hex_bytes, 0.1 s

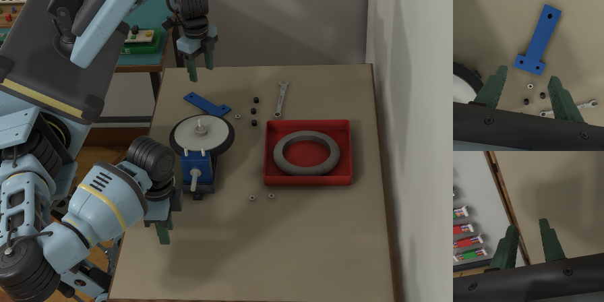R -225 1154 1064, 0 100 0, 10 0 99, 30. L -169 1182 1668, 0 100 -1, 62 1 78, 56. Base. Camera 1322, -6 66 75, 100 9 0

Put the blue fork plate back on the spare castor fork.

800800800800800800BAC82E83290280B7FA8787CE800800800
